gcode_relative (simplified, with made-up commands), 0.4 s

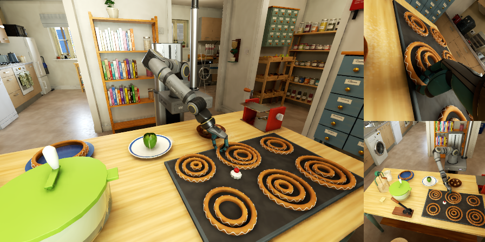R 530 -8 24, 0 0 -100, 77 64 0, 11, tips 13 28 104, 18 51 105, 4 52 105. Base. Camera 1024 -396 433, -84 36 -41, 39 92 -1

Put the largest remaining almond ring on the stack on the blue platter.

G91 G1 X0.2 Y0.0 Z10.3 A0.0 B0.0 C0.0 S0.0
M100 (thumb) 1.5 9.2 -3.2
M100 (index) 0.0 -5.4 -2.2
M100 (middle) 0.0 -3.0 -1.1
